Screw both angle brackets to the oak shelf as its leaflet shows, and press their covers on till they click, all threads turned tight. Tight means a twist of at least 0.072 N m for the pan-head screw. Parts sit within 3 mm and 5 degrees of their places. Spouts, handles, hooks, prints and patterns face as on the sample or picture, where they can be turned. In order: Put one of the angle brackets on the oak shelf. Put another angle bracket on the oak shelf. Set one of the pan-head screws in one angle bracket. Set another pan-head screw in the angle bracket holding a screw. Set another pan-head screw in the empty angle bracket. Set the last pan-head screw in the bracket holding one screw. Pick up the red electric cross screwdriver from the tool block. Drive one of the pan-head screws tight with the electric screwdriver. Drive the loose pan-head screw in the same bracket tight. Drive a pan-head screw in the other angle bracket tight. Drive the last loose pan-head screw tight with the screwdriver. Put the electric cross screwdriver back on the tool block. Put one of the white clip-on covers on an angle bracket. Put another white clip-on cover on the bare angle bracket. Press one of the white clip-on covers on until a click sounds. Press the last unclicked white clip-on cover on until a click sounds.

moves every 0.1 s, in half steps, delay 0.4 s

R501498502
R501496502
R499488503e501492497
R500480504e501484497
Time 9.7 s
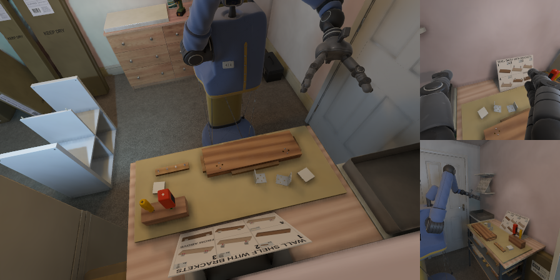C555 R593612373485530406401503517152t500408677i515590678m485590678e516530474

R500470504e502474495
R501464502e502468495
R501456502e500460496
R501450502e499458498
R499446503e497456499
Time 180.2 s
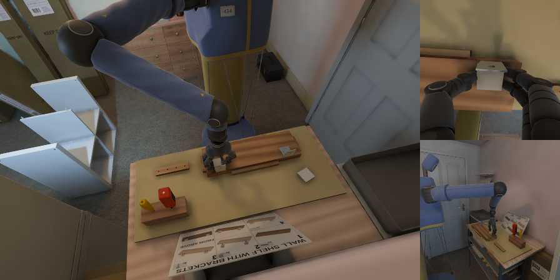C555 R495711357500600500402500481049t500464676i515535678m485535678e407568384

R501502504
R501504504
R501508504
R501512504
R501514504
R501518502
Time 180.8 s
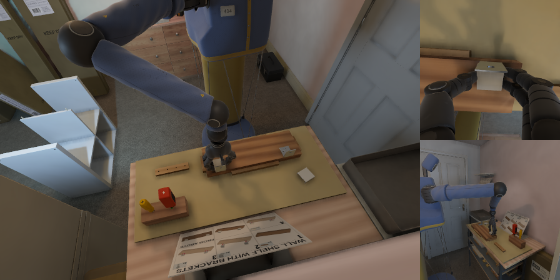C555 R495711357500600500402500481049t500464676i515535678m485535678e407569384

R501520502
R501522504
hold
hold
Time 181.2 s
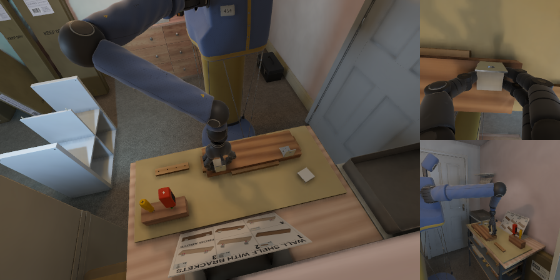C555 R495712357499600500402499481049t500464676i515535678m485535678e407569384

R501518502
R501514502
R501508504t500523493i500481495m500481495e500502500
R501504504
R501500504
hold
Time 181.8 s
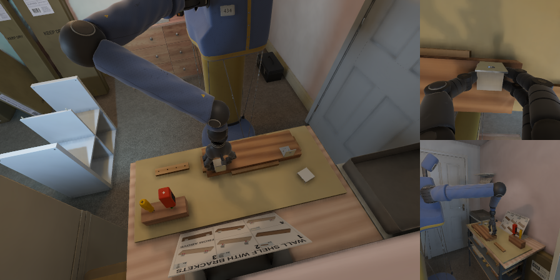C555 R496712357499600500402499481049t500464676i515535678m485535678e408569384

R501500504
R501498504
hold
hold
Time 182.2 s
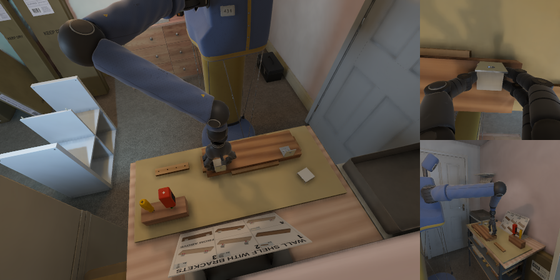C555 R496712357499600500402500481049t500464676i515535677m485535678e408568384

Rt500512497i500490498m500490498
Rt500499500i500499500m500499500
Rt500499500i500501500m500501500
Rt500498500i500503500m500503500
Rt500497500i500504500m500504500
Rt500497500i500504500m500504500
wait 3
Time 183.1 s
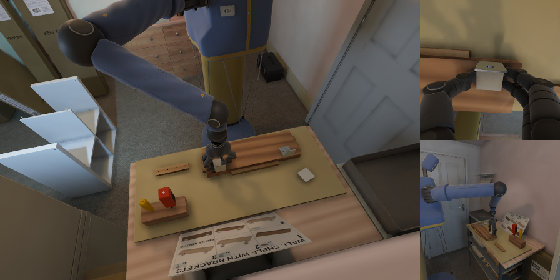C555 R495711357500600500402500481053t500461676i515537678m485537678e407568384

hold
R501492502
R503482501
R505462502500504500500m500501500
R510444503500506500500t500497500i500503500m500503500
R517424500498512501500
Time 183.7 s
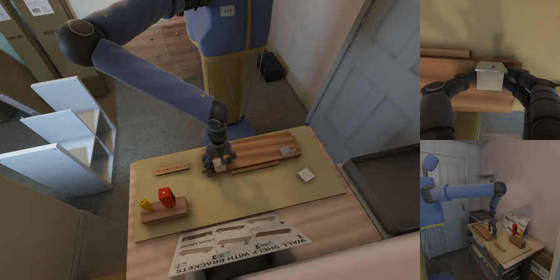C555 R496712358500600500402500481059t500458676i515540678m485540678e407568384

R527412498499518503500
R540404498501522502500e521454498
R552406497503524501500e535450495
R566410494500526500500
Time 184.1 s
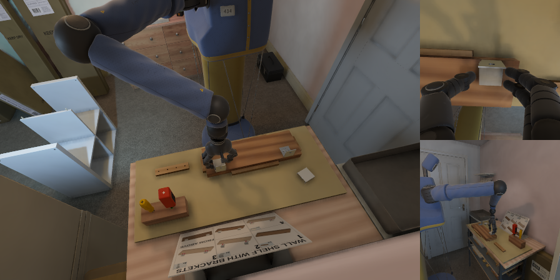C555 R496705357500600500401500483061t500458676i515541678m485541678e406565385

R574420493500528500500
R583428492500528500500
R589438491501528502500
R597450490501526502500e586480478
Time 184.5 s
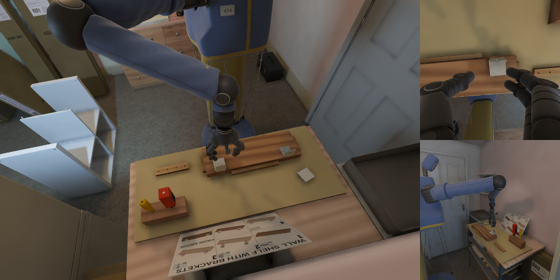C555 R504686356500600500400500498065t500456676i515543678m485543678e410554385

R603460490500526500500e589480481
R608472491500526500500e602466486
R608482491500528500500e607472489
R609494488498528501500e604496486
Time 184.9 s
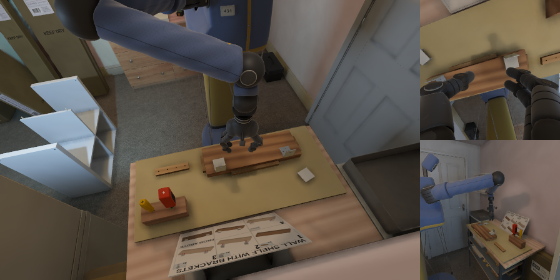C555 R523669354499600500402499521065t500456676i515543678m485543678e428546381

R607508489497526499500e599522483
R605520489499526498500e597534484
R603530490499528498500
R602540491497528499500
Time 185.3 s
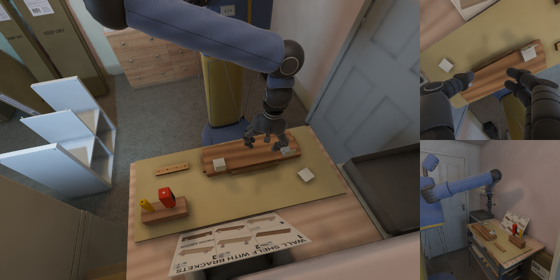C555 R546665351499600501409499540065t500456676i515543678m485543678e451541378

R595550491497526499500
R589560491497526499500
R581570492497526499500
R571580494497526499500
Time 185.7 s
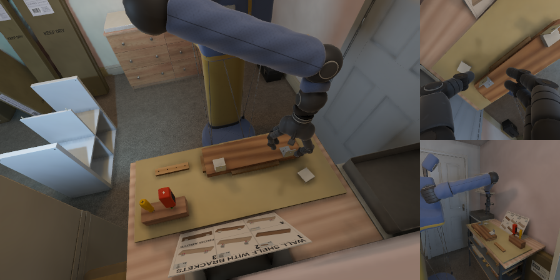C555 R565669348499600501417499556065t500456676i515543678m485543678e467546376

R561584496499526498500
R550584496499526498500
R540580498497522499500e556566506
R527566498497516499500
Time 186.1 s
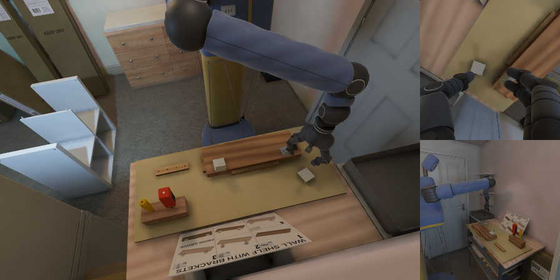C555 R584681346499600500429499571065t500456676i515543678m485543678e486558375

R517552500497512499500
R507536502498508501500
R505520502498504501500
R503510503
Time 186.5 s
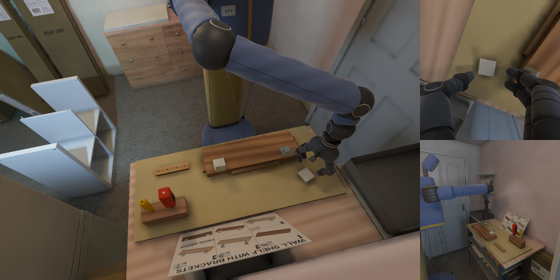C555 R596701345499600501445499583065t500456676i515543678m485543678e501575375

hold
hold
hold
hold
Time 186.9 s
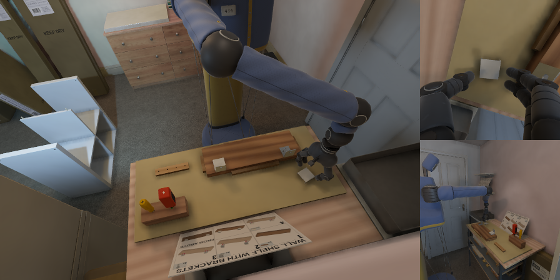C555 R598708344499600500449499586065t500456676i515543678m485543678e503579376

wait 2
R501502502500502500500i500499500m500499500
R501508502
R500516504500504500500
R501522504498504501500
R501528502498504501500t500504500i500498500m500497500
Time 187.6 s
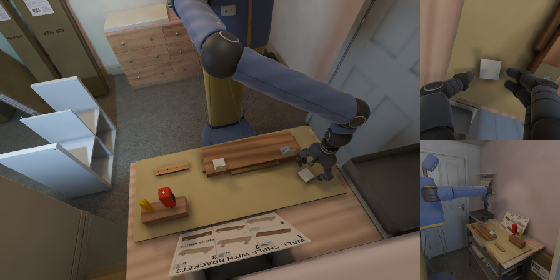C555 R598709344499600500449500586065t500456676i515543678m485543678e503579376

R501530502500504500500t500500501i500500501m500500501
R500530504t500504500i500497500m500497500
R501526504t500499500i500500501m500501500
R501518502
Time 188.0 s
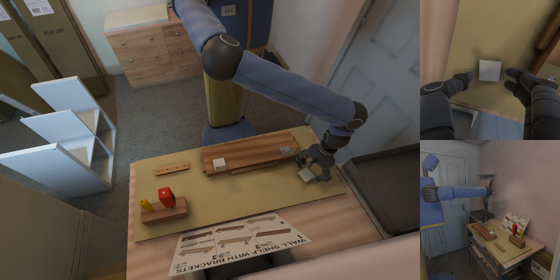C555 R598713344499600500451500587064t500456676i515542678m485542678e503583376

R501514502t500499500i500501500m500501500
R501508504
hold
hold
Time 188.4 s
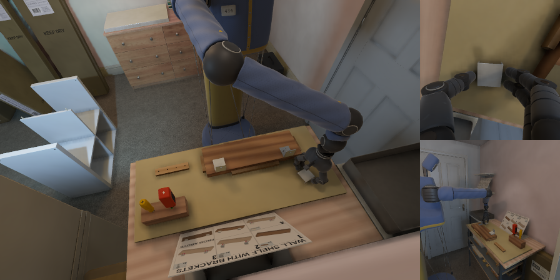C555 R597719344499600500452500588061t500458676i515541678m485541678e504587376

Rt500504500i500496500m500496500
Rt500505500i500495500m500495500
Ri500495500m500495500
Rt500505500i500495500m500495500
